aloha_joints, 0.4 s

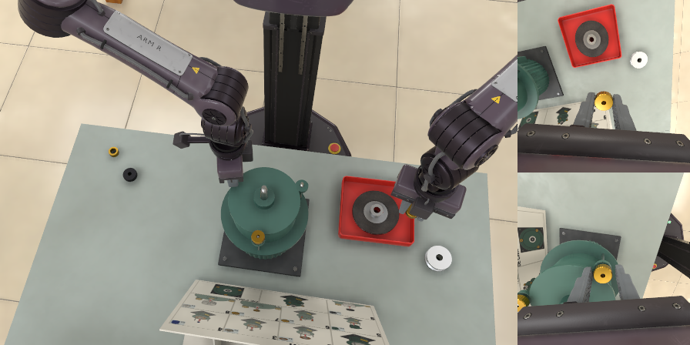R joints 101 22 -118 107 -65 3 70, 413 -69 230, 0 -1 -100, -97 -24 1, 34. L joints 106 58 -116 105 -76 5 120, 463 296 283, 0 0 -100, 26 96 0, 26. Torso joints 853. Base. Camera 842 75 1178, -42 -8 -90, -16 99 -2
[1.854, 1.010, -2.023, 1.826, -1.328, 0.091, 2.098, 0.23, 1.758, 0.385, -2.058, 1.875, -1.128, 0.044, 1.219, 0.31, 0.853, 0.000, 0.000, 0.000]

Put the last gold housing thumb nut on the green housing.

[1.848, 1.009, -2.026, 1.824, -1.322, 0.088, 2.095, 0.11, 1.847, 0.335, -2.174, 1.894, -1.010, 0.088, 0.370, 0.31, 0.856, 0.000, 0.000, 0.000]
